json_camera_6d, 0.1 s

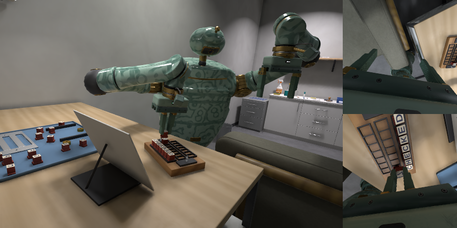R -21 57 658, -18 94 30, -88 -2 -47, 17. L 354 -67 648, -6 97 25, -98 -1 -20, 110. Base. Camera 301, 6 -97 -24
{"right": {"position": [-0.021, 0.057, 0.658], "rotation": [0.434, 0.351, -0.830, -0.883, -0.019, -0.469], "gripper": 0.017}, "left": {"position": [0.354, -0.067, 0.648], "rotation": [0.188, 0.253, -0.949, -0.980, -0.014, -0.198], "gripper": 0.110}, "base": [0.000, 0.000, 0.000]}

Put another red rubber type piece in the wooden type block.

{"right": {"position": [-0.008, 0.065, 0.657], "rotation": [0.465, 0.347, -0.814, -0.868, -0.002, -0.497], "gripper": 0.013}, "left": {"position": [0.353, -0.068, 0.648], "rotation": [0.188, 0.252, -0.949, -0.980, -0.015, -0.198], "gripper": 0.110}, "base": [0.000, 0.000, 0.000]}
